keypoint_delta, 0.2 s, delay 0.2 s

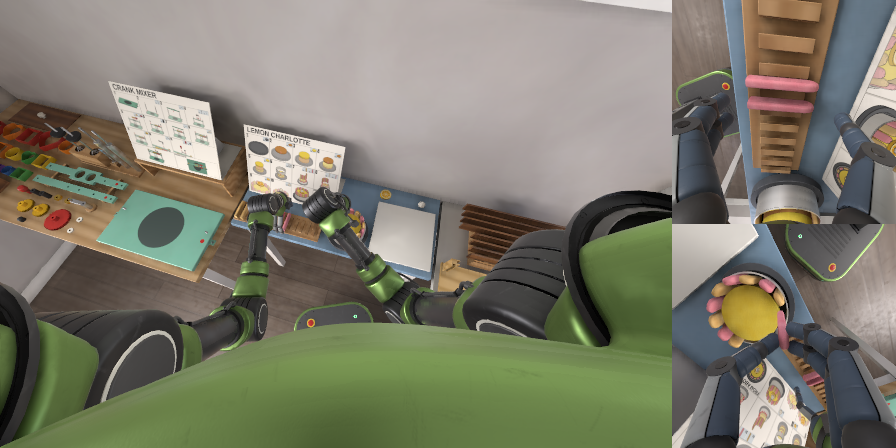R 8 752 344, 0 100 -2, -66 -2 -75, 5, tips 0 -12 144, 12 10 146, -12 10 146. L -215 877 434, 0 100 0, 28 0 96, 114, tips 0 66 145, 12 -66 147, -12 -65 147. Base. Camera 933, 0 91 42, 100 0 0

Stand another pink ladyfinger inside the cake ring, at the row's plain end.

R506524502486501490492499499t500509496i500490496m500490495 L500523500492500469510500532t500481500i500519500m500514500 B500500500
